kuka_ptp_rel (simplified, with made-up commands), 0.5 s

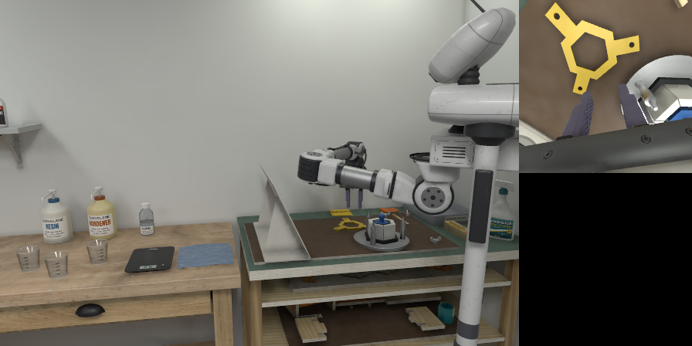R joints -10 98 87 109 -99 -91 -17, 570 -333 943, -1 1 -100, -99 -14 1, 35. Torso joints 630. Base. Camera 89 1214 1416, 50 -84 -21, -86 -51 -3

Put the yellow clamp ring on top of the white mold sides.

PTP_REL {A1 5.34, A2 -4.75, A3 6.41, A4 -12.68, A5 5.49, A6 4.17, A7 9.71}
